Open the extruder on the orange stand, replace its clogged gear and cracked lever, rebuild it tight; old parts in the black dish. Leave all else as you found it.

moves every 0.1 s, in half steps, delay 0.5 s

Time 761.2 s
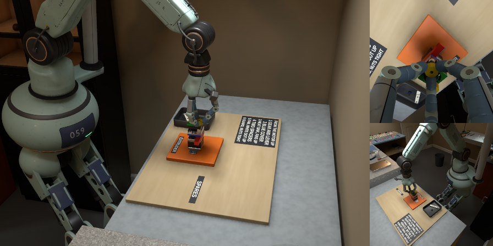C529 R506641512500600500400500507016t500485646i514508646m485508646e441526538

R500500500500388500500t500499500i501501500
R500500500502388501500t500498500
R500500500502386501500m499501500
R500500500500390500500
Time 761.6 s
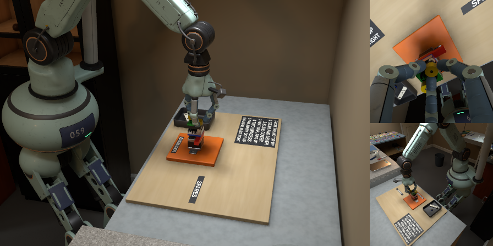C529 R506641512500600499405500470023t500481646i517509647m483510646e441526538

R498500499500388500500i500501500
R500500500500386500500
R500500500500386500500
R500500500502388501500
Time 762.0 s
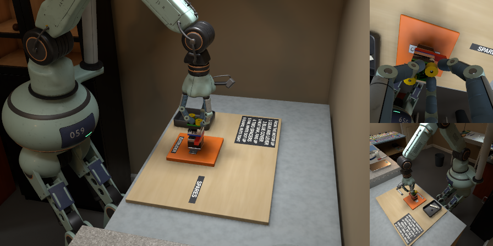C529 R506641512500600500461500408025t500480646i518510647m482510646e441526538

R500500500502388501500
R500500500500388500500
R500500500500388500500
R500500500499388502500
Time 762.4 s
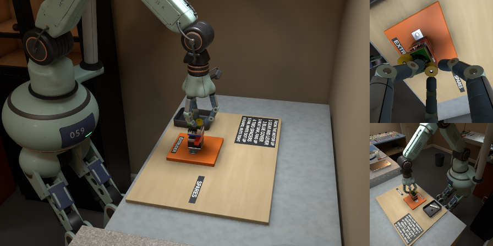C529 R506641512501600499544499410026t500479646i518511647m481511646e440526538

R500500500499388502500
R499500502500388500500
R499500502500386500500
R500500500500388500500
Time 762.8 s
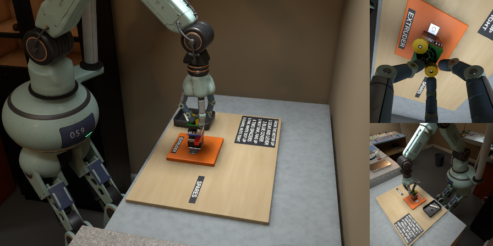C529 R505641512501600500597499474026t500479646i518511647m481511646e440526538

R500500500500388500500
R500500500500388500500
R500500500499388502500
R500500500499388502500
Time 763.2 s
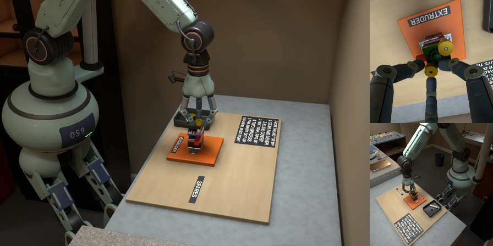C529 R505641512501600499583500556026t500479646i518511647m481511646e440526538

R500500500500386500500
R500500500500390500500
R500500500500396500500
R500500500500434500500
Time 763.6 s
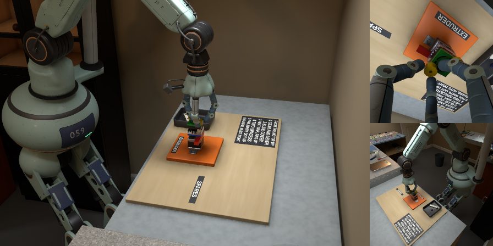C529 R505640512501600500513500599026t500479646i518511646m481511646e440526538

hold
hold
hold
R500500500500504500500t500505500i496497500m504498500
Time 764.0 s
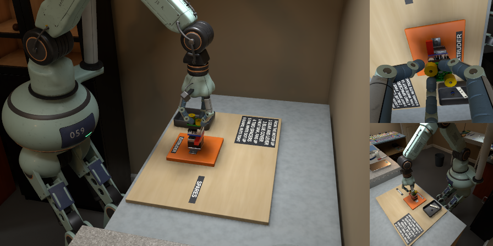C529 R505640512501600499433501574026t500479646i518511646m481511646e440526538

R500500500500508500500
R500500500500518500500t500505500i496497500m504498500
R500500500500532500500t500499500i498499500m504498500
R499500502500564500500i500500499m504497500
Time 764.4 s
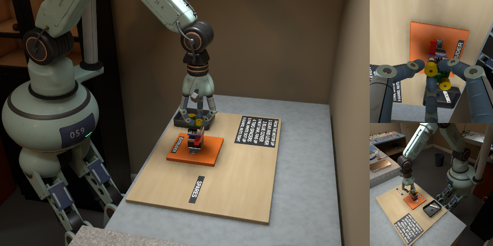C529 R505640512501600500420501560026t500479646i518511646m481511646e440526538

R499502502500596500500t500505498i494497497m504497498
R500502500500612500500t500511496i489494495m508495495
R501500498500614500500t500514494i486492493m511492493
R498500499501614498500m511491493
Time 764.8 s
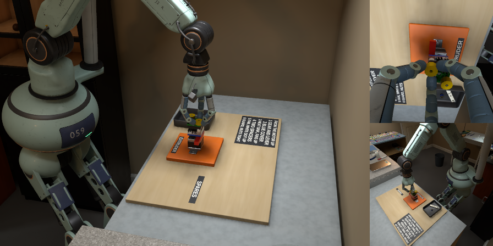C529 R505640512501600499427501568019t500482647i515509647m485509647e440526538

R500500500501610498500
R500500500500612500500i488492493m511490493
R498500499500614500500
R498500499500614500500
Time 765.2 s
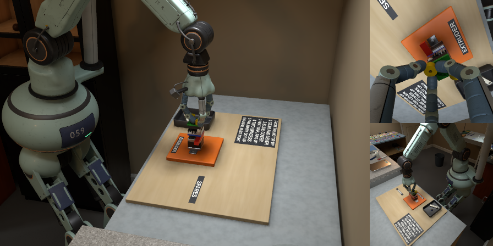C529 R505641512501600499491501600017t500483647i513508646m487509646e440526539

R498500499500614500500
R497500501501614498500
R497500501501614498500
R497500501500610500500
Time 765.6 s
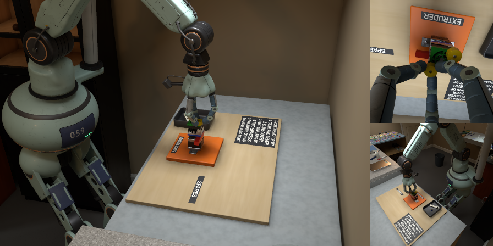C529 R506641512501600499568500573016t500483646i513508646m486509646e440526538

R497500501500614500500
R497500501501614498500
R497500501501612498500t500510495i488490493m511489492
R499500502500612500500
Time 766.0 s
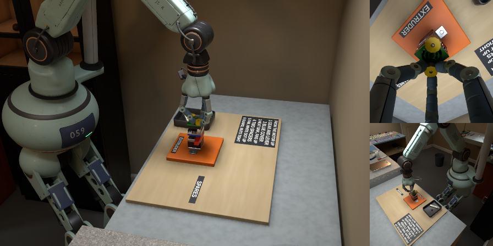C529 R506641512502600499600498496016t500484646i513508646m486509646e440526539

R499500502500614500500
R499500502501612498500
R499500502501614498500
R499500502501610498500
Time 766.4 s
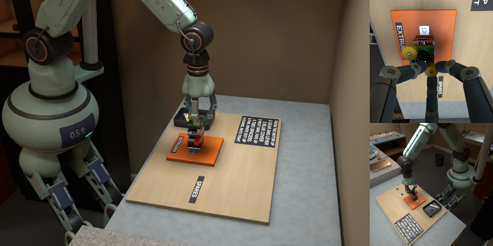C529 R506641512502600499562498422016t500484646i513508646m487509646e440526538

R499500502500614500500t500511495m509489493
R501500503500614500500
R501500503501612498500
R501500503501614498500
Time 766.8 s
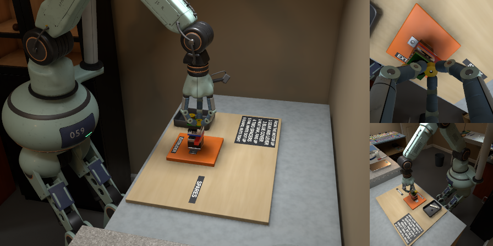C529 R505641512501600499481499402016t500483646i514508646m487509646e440526538

R501500503500604500500
R501500503500564500500
R502500501500522500500
hold
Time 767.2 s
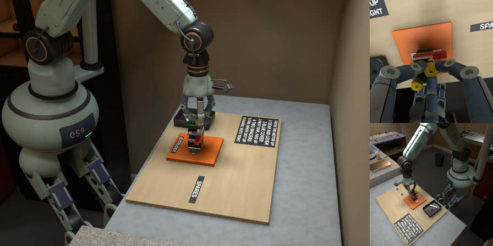C529 R505641512501600499413501451016t500483646i514507646m487509645e440526538

hold
R502498501500496500500t500506498i493496497m505495498
R502498501500492500500t500499500i499500500m501500500
R502498501500482500500t500498500i502501500m498501500
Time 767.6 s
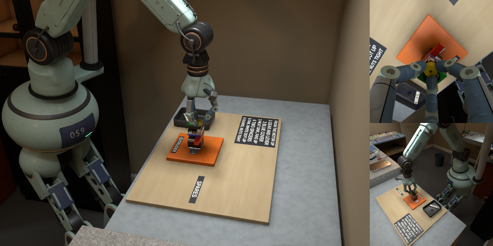C529 R505641512501600499400501509016t500483647i514507646m487508645e440526538

R500500500500466500500t500497499i503501499m497501499
R500500500500434500500i502500499
R500500500500404500500
R500500500500392500500t500499500m500500501
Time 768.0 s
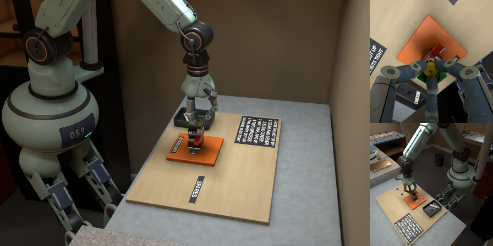C529 R505641512501600499400501508017t500483647i514508646m486509646e440526538

R500500500500388500500m501500500
R500500500499388502500m501500500
R500500500499386502500
R500500500502388501500
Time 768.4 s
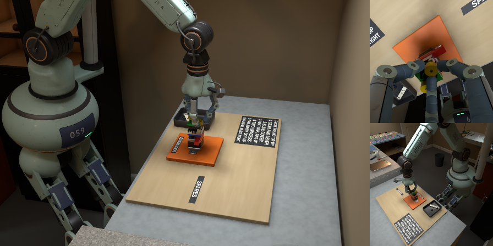C529 R505641512501600499405501469023t500479646i517509646m484510645e440526539

R500500500502390501500
R500500500500388500500
R499500502500388500500
R499500502499388502500i501501500m499500500
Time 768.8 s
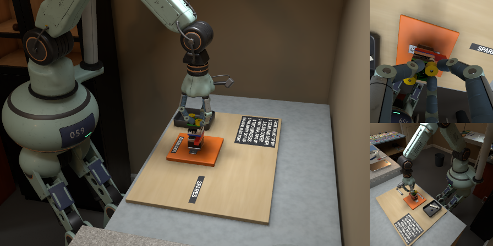C529 R505641512501600499461499408023t500479646i517509646m484510646e440525539

R500500500499386502500
R502500501500388500500
R502500501500388500500
R500500500500388500500
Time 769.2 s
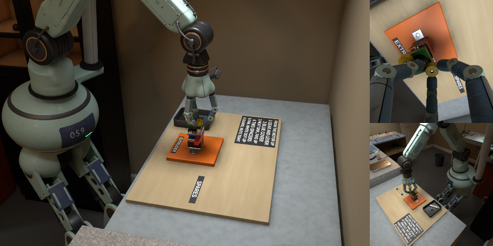C529 R505641512501600500543499410023t500479646i517509646m484510646e440526538

R500500500500386500500
R500500500499386502500
R500500500499386502500
R500500500500386500500
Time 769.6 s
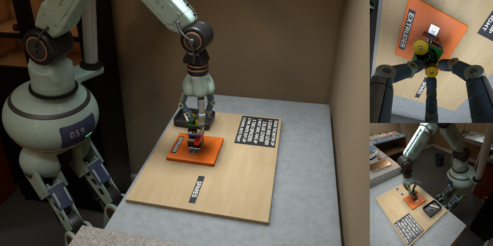C529 R505641513501600500596499474025t500479646i518510646m483510646e440526539

R500500500500390500500m499500500
R500500500500388500500m499500501
R500500500500388500500
R500500500500386500500i501501501
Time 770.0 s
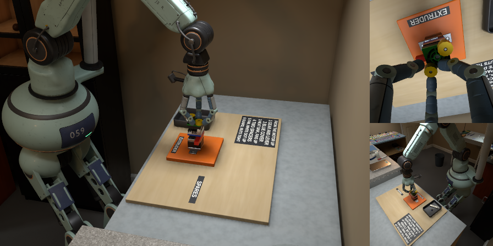C529 R505641513501600499582500557025t500479646i518510646m483510646e440526539

R500500500499386502500
R500500500497386501500
R500500500500394500500
R500500500500438500500
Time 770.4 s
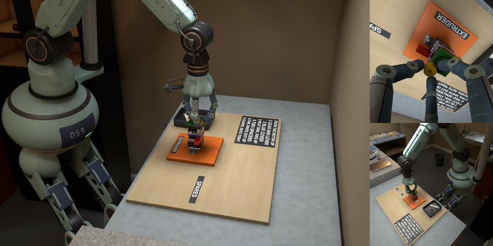C529 R505641513501600500512500599025t500479646i518510646m482510646e440526538

R500500500500480500500
hold
hold
R500500500500504500500t500504501i495497500m505497500
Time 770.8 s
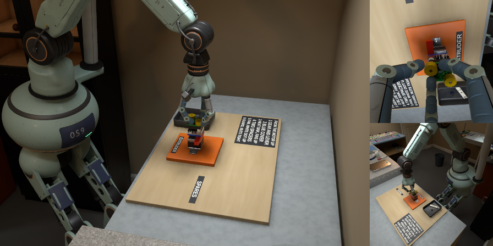C529 R505641513501600499432501574026t500479646i519511647m482510647e440526539

R500500500500508500500
R500500500500518500500t500505500i495497500m505497500
R500500500500532500500t500500499i499499500m505497500
R500500500500564500500t500503499i497499499m502499499
